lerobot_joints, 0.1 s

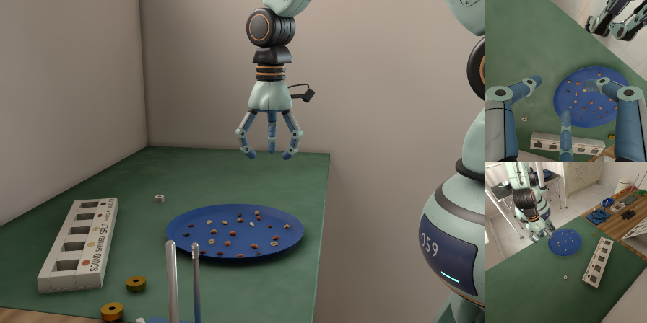R joints 45 20 120 9 35 -123, 281 -292 134, 0 0 -100, 32 95 0, 70, tips 0 -50 147, 34 19 141, -34 19 141. Torso joints 281. Base. Camera 523 631 363, -19 -95 -25, -98 20 0
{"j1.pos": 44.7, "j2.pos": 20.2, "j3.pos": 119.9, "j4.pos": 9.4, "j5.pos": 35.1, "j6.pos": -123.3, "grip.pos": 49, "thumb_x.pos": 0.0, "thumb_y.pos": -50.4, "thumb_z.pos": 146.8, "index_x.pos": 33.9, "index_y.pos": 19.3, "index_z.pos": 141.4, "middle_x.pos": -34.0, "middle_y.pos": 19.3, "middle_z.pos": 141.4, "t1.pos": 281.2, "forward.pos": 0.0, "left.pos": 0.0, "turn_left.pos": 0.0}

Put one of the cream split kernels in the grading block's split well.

{"j1.pos": 40.9, "j2.pos": 23.2, "j3.pos": 120.0, "j4.pos": 9.6, "j5.pos": 31.6, "j6.pos": -116.0, "grip.pos": 35, "thumb_x.pos": 0.0, "thumb_y.pos": -39.4, "thumb_z.pos": 140.8, "index_x.pos": 23.9, "index_y.pos": 13.3, "index_z.pos": 132.4, "middle_x.pos": -23.9, "middle_y.pos": 13.3, "middle_z.pos": 132.4, "t1.pos": 281.2, "forward.pos": -0.1, "left.pos": 0.0, "turn_left.pos": 0.0}
